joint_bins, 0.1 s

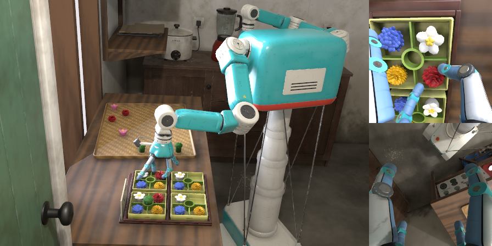R joints 91 19 -57 98 93 -105 7, 353 21 280, 0 0 -100, 0 100 0, 126, tips 0 -73 123, 72 0 123, 0 72 123, -72 0 123. L joints -55 12 80 96 -126 94 -57, -242 643 43, -3 9 -100, 90 44 1, 36, tips 0 25 123, 93 0 112, 0 -25 123, -91 0 113. Torso joints 471. Base. Camera -1352 978 792, 84 -32 -43, -33 -94 5

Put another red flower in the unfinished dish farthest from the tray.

128 128 128 128 128 128 128 255 128 128 128 128 128 128 128 128 128 128 128 128 127 129 128 137 132 132 130 75 128 128 128 129 128 127 128 128 128 128 128 128 128 128 128 128
